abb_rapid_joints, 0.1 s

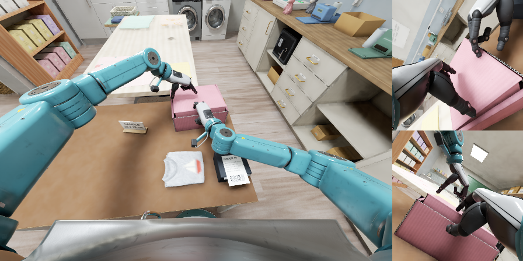R joints 49 26 -76 107 -27 -56 88, 543 1 928, 59 31 -75, 75 13 64, 28, tips 15 17 124, 15 76 125, 6 44 75. L joints 84 16 -80 50 103 -52 -57, 649 56 951, 21 -3 -98, -21 97 -7, 72, tips 16 12 123, 15 -106 124, 6 -44 74. Torso joints 319. Base. Head 0 54. Camera 137 0 1365, 58 0 -81, 0 -100 0
T_ROB_R: MoveAbsJ [48.6,26.3,-75.6,106.5,-26.6,-55.7,87.8], vmax, fine, tool0;
T_ROB_R: g_MoveTo 27.9;
T_ROB_R: Set_thumb [15.1,17.1,124.2];
T_ROB_R: Set_index [14.7,76.1,125.2];
T_ROB_R: Set_middle [5.9,43.8,74.6];
T_ROB_L: MoveAbsJ [84.1,16.1,-80.3,50.3,102.9,-51.6,-57.4], vmax, fine, tool0;
T_ROB_L: g_MoveTo 71.9;
T_ROB_L: Set_thumb [15.7,12.3,123.0];
T_ROB_L: Set_index [15.0,-105.7,123.7];
T_ROB_L: Set_middle [6.3,-43.5,74.0];
Set_torso [319.1];
Set_base [0.0,0.0,0.0];
Set_head [-0.1,54.4];

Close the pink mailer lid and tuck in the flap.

T_ROB_R: MoveAbsJ [49.3,26.5,-76.8,106.2,-26.9,-55.8,89.0], vmax, fine, tool0;
T_ROB_R: g_MoveTo 27.3;
T_ROB_R: Set_thumb [14.9,17.5,124.0];
T_ROB_R: Set_index [14.3,73.9,124.7];
T_ROB_R: Set_middle [5.8,43.8,74.7];
T_ROB_L: MoveAbsJ [84.5,14.8,-80.5,49.2,102.6,-52.0,-57.4], vmax, fine, tool0;
T_ROB_L: g_MoveTo 71.1;
T_ROB_L: Set_thumb [15.5,12.1,123.0];
T_ROB_L: Set_index [15.4,-105.2,123.9];
T_ROB_L: Set_middle [6.2,-43.9,74.3];
